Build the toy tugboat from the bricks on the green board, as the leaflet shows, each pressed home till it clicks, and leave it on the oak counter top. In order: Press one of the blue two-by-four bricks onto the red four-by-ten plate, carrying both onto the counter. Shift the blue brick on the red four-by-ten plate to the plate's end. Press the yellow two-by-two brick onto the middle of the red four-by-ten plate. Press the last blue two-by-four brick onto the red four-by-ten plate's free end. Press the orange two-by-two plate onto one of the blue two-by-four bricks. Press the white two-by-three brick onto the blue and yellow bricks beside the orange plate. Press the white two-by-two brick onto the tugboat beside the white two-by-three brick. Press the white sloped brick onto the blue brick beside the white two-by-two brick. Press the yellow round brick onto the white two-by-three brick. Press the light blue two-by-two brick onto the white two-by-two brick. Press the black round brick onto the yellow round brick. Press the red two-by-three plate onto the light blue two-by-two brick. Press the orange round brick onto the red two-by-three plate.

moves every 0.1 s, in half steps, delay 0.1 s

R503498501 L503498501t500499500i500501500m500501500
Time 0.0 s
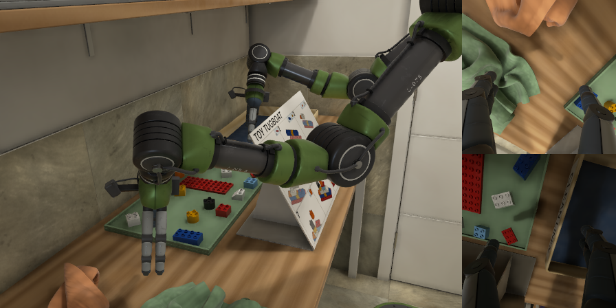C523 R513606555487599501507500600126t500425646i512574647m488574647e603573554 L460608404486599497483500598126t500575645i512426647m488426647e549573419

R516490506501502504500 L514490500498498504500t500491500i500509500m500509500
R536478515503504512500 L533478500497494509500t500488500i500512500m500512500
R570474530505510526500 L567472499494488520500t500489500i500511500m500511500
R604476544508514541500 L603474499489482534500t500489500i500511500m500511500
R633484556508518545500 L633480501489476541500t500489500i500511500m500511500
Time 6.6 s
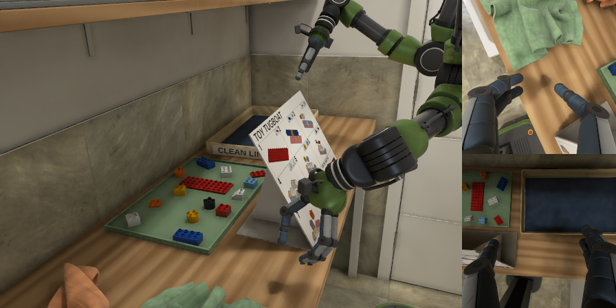C523 R558564576460591514529499596126t500425646i512574647m488574647e652552547 L526613403452584476444491582050t500534645i512467647m488467647e626552458

B494533462
B492540454
B490547446
B490553439
B490558433
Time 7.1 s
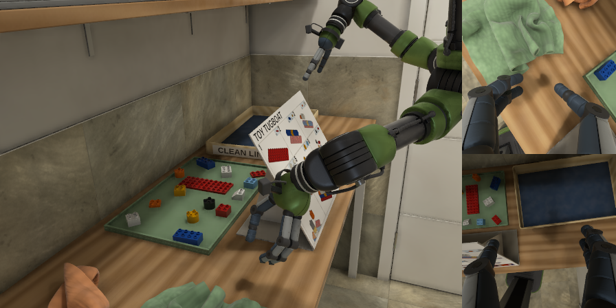C523 R566563571462590520544499590126t500425646i512574647m488574647e655552530 L508613405449585484457491590050t500534645i512467647m488467647e616552446

B490563428
B489566425
B488569422
B488569421
B489570420
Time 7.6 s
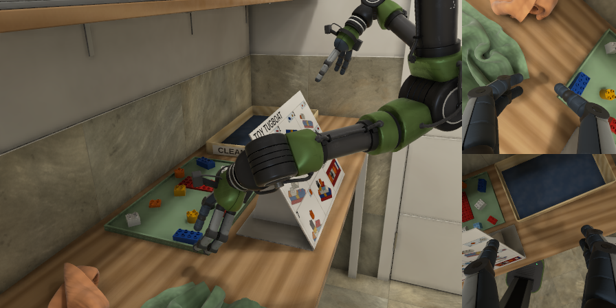C523 R579563561469590529566499575126t500425646i512574647m488574647e653552499 L479613416447585498483491598050t500534645i512467647m488467647e595552427

B489568422
B489566424
B489562428
B490559433
B490553440
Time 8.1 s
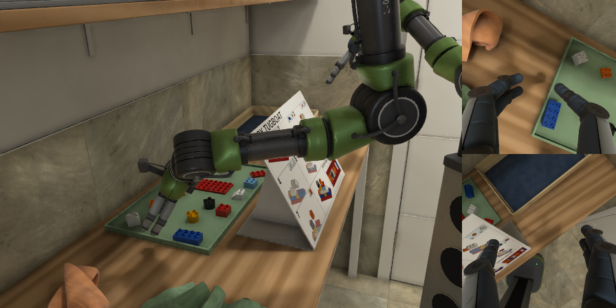C523 R588563547478590537584498554126t500425646i512574647m488574647e643552467 L452613435448585513510491599050t500534645i512467647m488467647e567552415

B491547446
B492540454
B494533462
B495524472
B497516481
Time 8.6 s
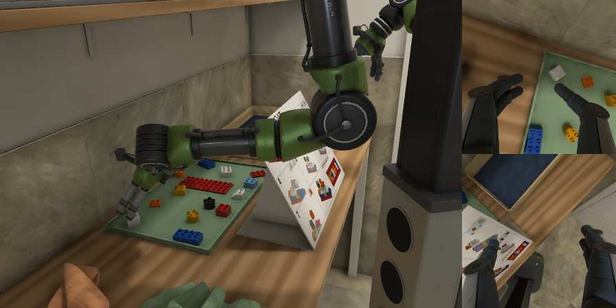C523 R592563538485590540592498539126t500425646i512574647m488574647e632552448 L439613451451585521527491596050t500534645i512467647m488467647e547551410

B498507491
hold
hold
hold
hold
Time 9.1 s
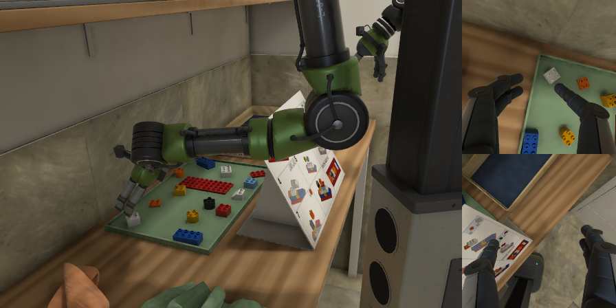C523 R593563537486590540593499537126t500425646i512574647m488574647e629552445 L438613454452585522529491595050t500534645i512467647m488467647e544551410

hold
L510488495495500490500
L531476490488502479500
L564470481477504462500
L592476473468504449500
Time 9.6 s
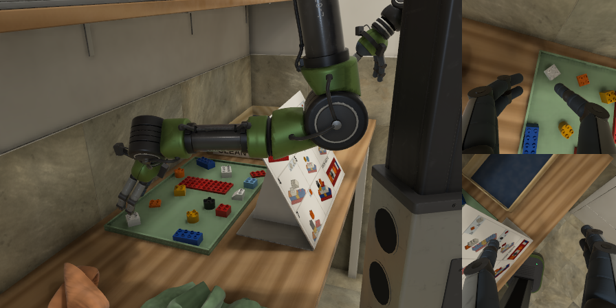C523 R592563537486590540593498537126t500425646i512574647m488574647e629552445 L440611453457588520529493595050t500534645i512467647m488467647e544551410

L613488465463506439500
L621504463461506437500
L611532464466506443500
L595556469473504454500
L566566479482502471500
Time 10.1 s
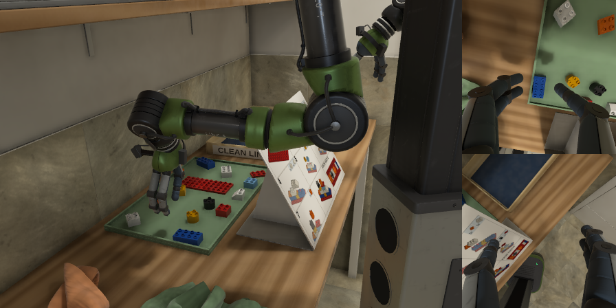C523 R593563537486590540593498537126t500425646i512574647m488574647e629552445 L463612446494600498532504595050t500534645i512467647m488467647e543551408

L539562487491502483500
L517542493
L506522496
L502506498500500498500
hold
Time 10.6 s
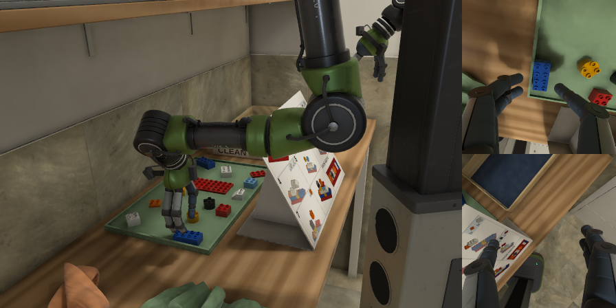C523 R593563537486590540593498537126t500425646i512574647m488574647e629552445 L469621444504600492534506594050t500534645i512467647m488467647e543552408

hold
L500500498
L502512498502500504500t500495500i500505500m500505500
L504532498503500510500
L506548498505500512500t500495500i500505500m500505500
L504552498505500510500t500495500i500505500m500505500
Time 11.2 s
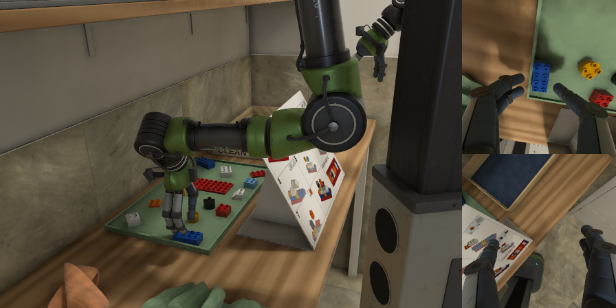C523 R593563537486590540593498537126t500425646i512574647m488574647e629552445 L469622444504600492534506594046t500532645i512469647m488469647e543551408

L502540498t500495500i500505500m500505500
Lt500495500i500505500m500505500
L500510498t500495500i500505500m500505500
Lt500495500i500505500m500505500
Lt500499500i500506500m500502500
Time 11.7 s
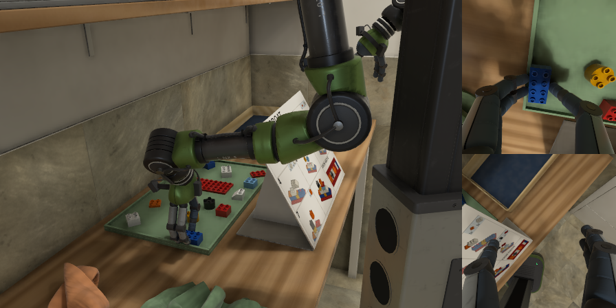C523 R593563537486590540593498537126t500425646i512574647m488574647e629552445 L470630444499600495533505594030t500524646i512476647m488476647e545551407

Lt500494498i500505498m500505498
L500488498t500484494i500512496m500513496
L498464500t500474488i500519492m500520492
L479444512504520506500t500473487i500521492m500521492
L449440534507550513500m500522492
L423450556512582525500t500475489i500522492
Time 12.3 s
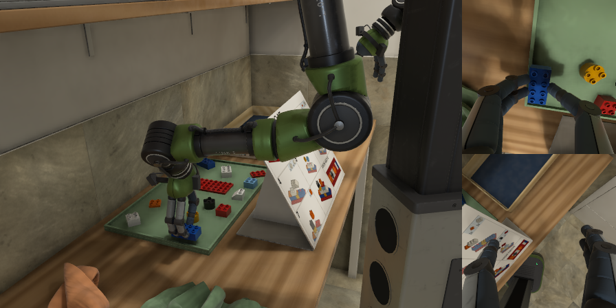C523 R593563537486590540593498537126t500425646i512574647m488574647e629552445 L468625445497600496538505593025t500521644i512478646m488478646e545551407

L410466571515602539500
L410482581514614547500
L417492588508620547500
L427496595499624542500
L438498600487626535500
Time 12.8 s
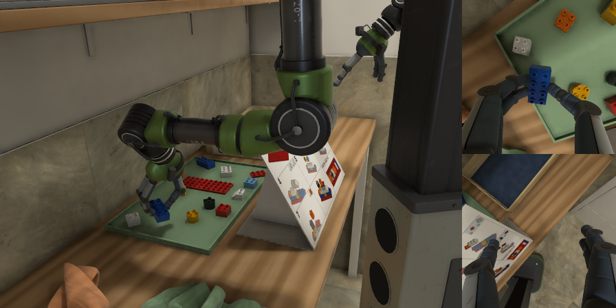C523 R593563537486590540593498537126t500425646i512574647m488574647e629552445 L451620460473595514587517546025t500521644i512478646m488478646e531553410

L452498605480628531500
L468498608476628528500
L484496609476628526500
L502496608476628528500
L518496610474628524500
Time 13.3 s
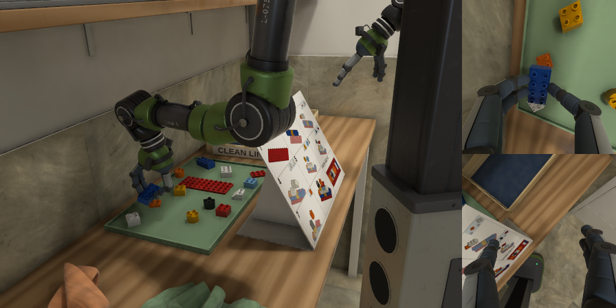C523 R593563537486591540593498537126t500425646i512574647m488574647e629552445 L442620482472592527584537461025t500521644i512478646m488478646e513553421

L534496609469628516500
L548496612465626507500
L562498613462626501500
L574504610460624495500
L584510607461620489500
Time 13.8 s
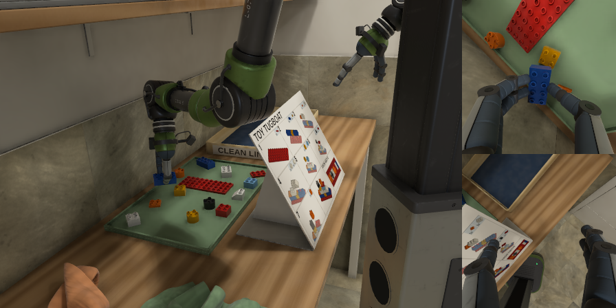C523 R593563537486590540593498537126t500425646i512574647m488574647e629552445 L450620505488596525518526405025t500521644i512478646m488478646e505549436

L579520588467602489500
L565528565479576492500
L545530538488548497500
hold
hold
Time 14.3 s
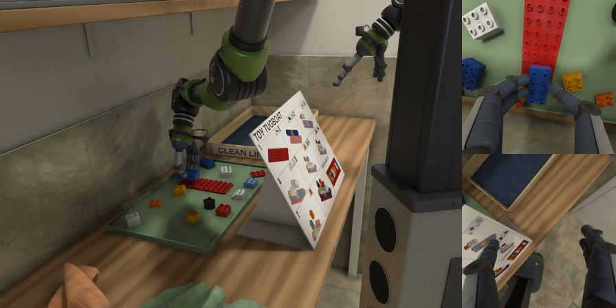C523 R593563537486591540593498537126t500425646i512574647m488574647e629552445 L464625519503600508462509408025t500521644i512478646m488478646e503542455

hold
hold
hold
L510496497
L521496494
L527498490
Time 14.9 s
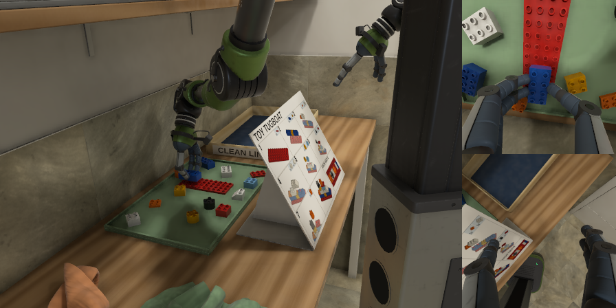C523 R593563537486590540593498537126t500425646i512574647m488574647e629552445 L464626520503600508460509409025t500521644i512478646m488478646e503542456

L527502490
L519502493
hold
hold
hold
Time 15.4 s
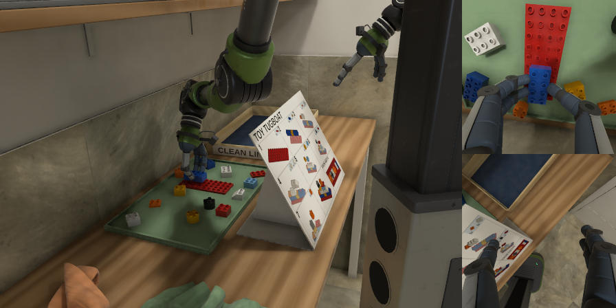C523 R593563537486590540593498537126t500425646i512574647m488574647e629552445 L468626519503600508460509409025t500521644i512478646m488478646e506543454

L502504498498498500500
L502510496
L502510496
L502510498
L500510498
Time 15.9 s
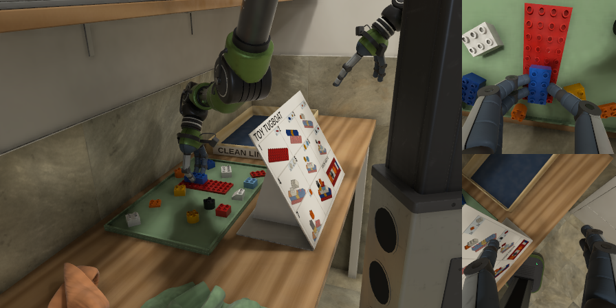C523 R593563537486590540593498537126t500425646i512574647m488574647e629552445 L469628518503600507460508409025t500521644i512478646m488478646e506543454

L500512498
L500510498
hold
hold
Lt500476490i500523491m500522491
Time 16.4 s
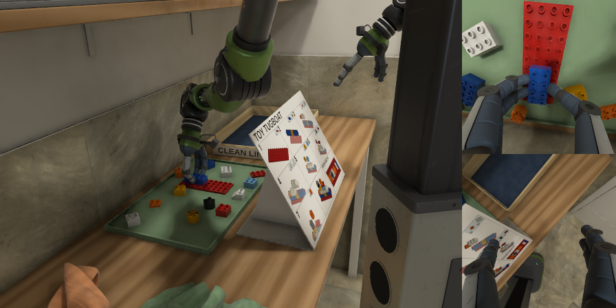C523 R593563536486590540593498537126t500425646i512574647m488574647e629552445 L469628518503600507460508409025t500521644i512478646m488478646e505542455

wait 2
L500518498
L500528498
L500534498
L502534498t500474489i500521493m500521493
L500532498
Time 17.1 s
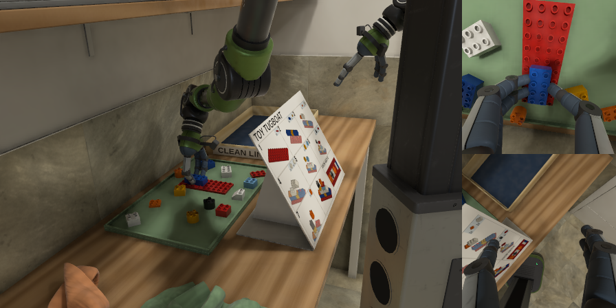C523 R593563536485590540593499537126t500425646i512574647m488574647e629552445 L469629519503600507460508409025t500521644i512479646m488479646e505541457

L500530498500500500500
L500518498
L500508496
L500506496
L500506496
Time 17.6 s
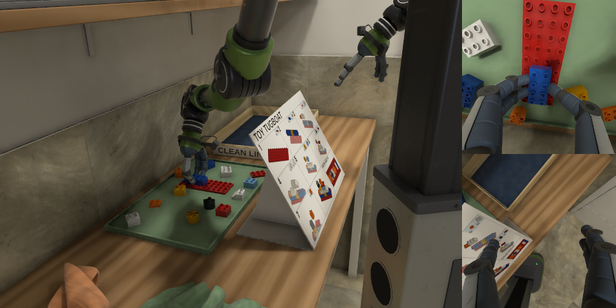C523 R593563536485590540593499537126t500425646i512574647m488574647e629552445 L469629519502600507460508409025t500521644i512479646m488479646e505542457

hold
hold
hold
hold
L500478498
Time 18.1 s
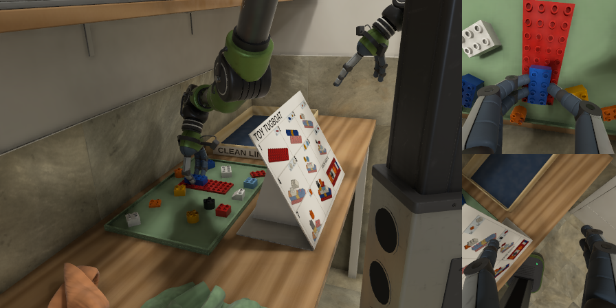C523 R593563537486590540593498537126t500425646i512574647m488574647e629552445 L469629519503600507460508409025t500521644i512479646m488478646e505542456

L494450496
L474420478506500504500
L447406454512500507500
L422420422
L403440400502500502500
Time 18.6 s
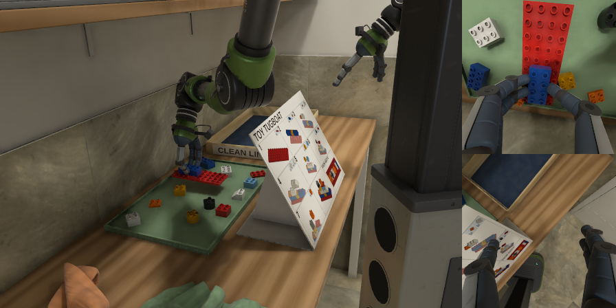C523 R593563537486591540593498537126t500425646i512574647m488574647e629552445 L465620517501600510460509409025t500520644i512478647m488478646e506545449

L394464386
L395482378498498504500
L404494370509498517500
L414498361520498532500
L429500352527498544500
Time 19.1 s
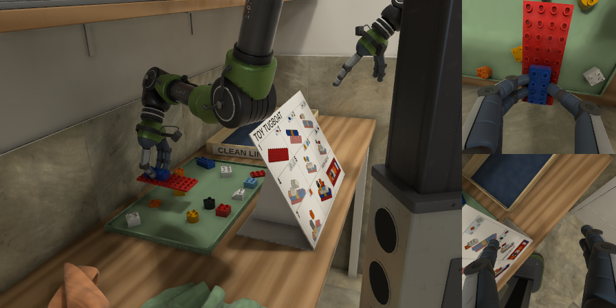C523 R592563537486591540593498537126t500425646i512574647m488574647e629552445 L443612493497599513460511409025t500520644i512478647m488478646e505550436

L440498347526496548500
L450498344512496533500
L454500344493498510500
L460510346478500478500
L465526351469502458500
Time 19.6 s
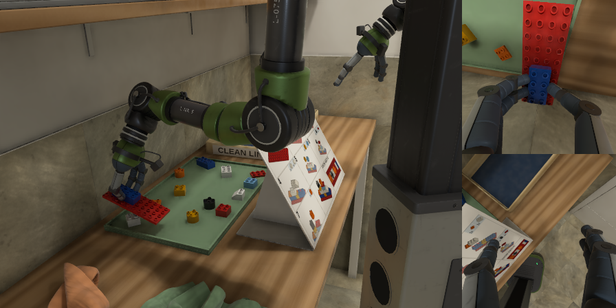C523 R593563536485590540593498537126t500425646i512574647m488574647e629552445 L431612466476594524459512410025t500520644i512478647m488478646e520554416

L474552364473502454500
L485574383481502462500
L494582417490500477500
L500576452
L504558480496500496500
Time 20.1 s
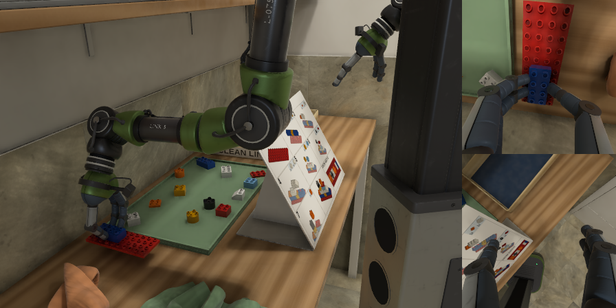C523 R592563537486591540593498537126t500425646i512574647m488574647e629552445 L427624439502600508461508408025t500520644i512478647m488478646e512553418

L502540494
L502522500
L502510500
hold
hold
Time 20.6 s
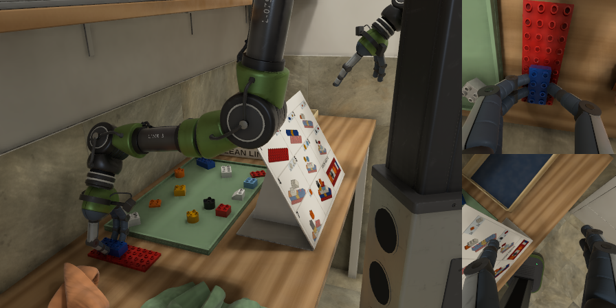C523 R593563537486591540593498537126t500425646i512574647m488574647e629552445 L427631438503600507461508408025t500520644i512478647m488478646e510553419

R502476496t500504500i500496500m500496500 L502500498t500481492i500517494m500517494
R500450494504500502500t500505500i500495500m500495500 L502498498t500493498i500506498m500506498
R497414486512500507500 Lt500501500i500499500m500499500
R492394471525500514500t500504500i500496500m500496500 L502492498t500502500i500498500m500498500
R482410442546498528500t500504500i500496500m500496500 L502472498500496502500t500503500i500497500m500497500
R474440420563498537500t500504500i500496500m500496500 L502450498502486504500t500503500i500496500m500496500
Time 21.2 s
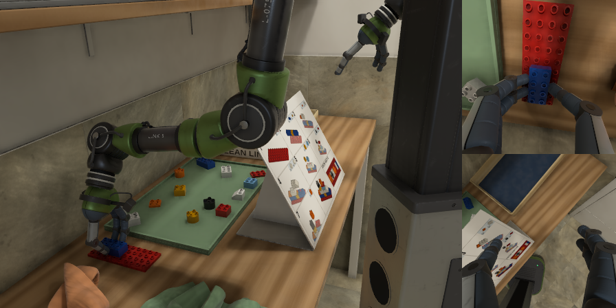C523 R592553535483588545593499537120t500431646i512568647m488568647e629552446 L427631438503600507461508408029t500523644i512476647m488476647e510553419

R476474416567498539500t500504500i500496500m500496500 L504448496507456515500t500508501i500493500m500493500
R483492429558500534500t500504500i500496500m500496500 L508460497514420527500m500495500
R493502455538500523500t500504500i500496500m500496500 L510478495523394538500
R498504480t500504500i500496500m500496500 L510490499531382540500
Rt500504500i500496500m500496500 L508496499536376531500
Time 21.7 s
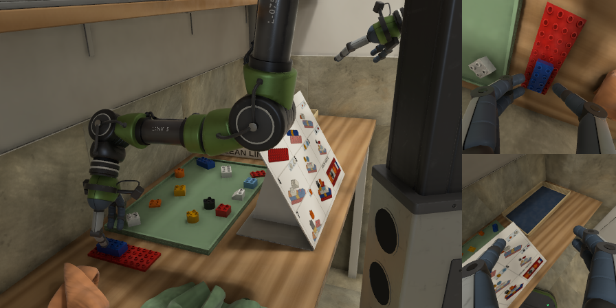C523 R587545522466559573592506539107t500437646i512561647m488561647e634553413 L427623437488599512493511401044t500531645i512469647m488470647e514553417

Rt500504500i500496500m500496500 L506498498539372515500t500501500
Rt500504500i500496500m500496500 L504498498542370497500
Rt500504500i500496500m500496500 L504500496545368487500
Rt500504500i500496500m500496500 L504498496548370482500
Rt500504500i500496500m500496500 L504498494548370482500
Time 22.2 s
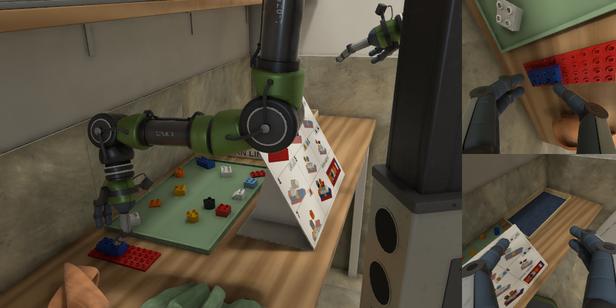C523 R587545522465556575592506539096t500443646i512556647m488556647e635552410 L428623438465592514568536436045t500532645i512469647m488470647e517554415

Rt500504500i500496500m500496500 L504498496548370482500
Rt500504500i500496500m500496500 L504498496546370479500
Rt500504500i500496500m500496500 L504498498540370471500
Rt500504500i500496500m500496500 L504498498533372462500
Rt500504500i500496500m500496500 L502498500525374456500
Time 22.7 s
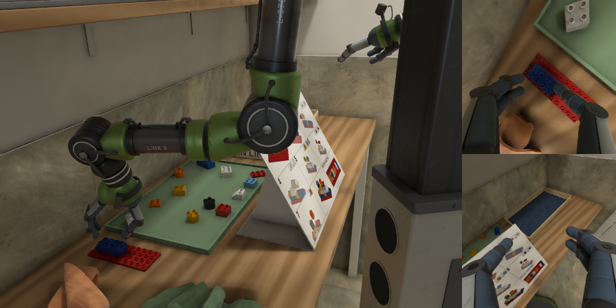C523 R587545522465556575592506539084t500449646i512550647m488550647e635552410 L428623437465593512592531526045t500532645i512469647m488470647e516554414

Rt500504500i500496500m500496500 L502498500520380453500
Rt500504500i500496500m500496500 L502498500515398461500
Rt500504500i500495500m500495500 L502498498510420473500
Rt500504500 L504500498505450486500
Rt500504500i500495500m500495500
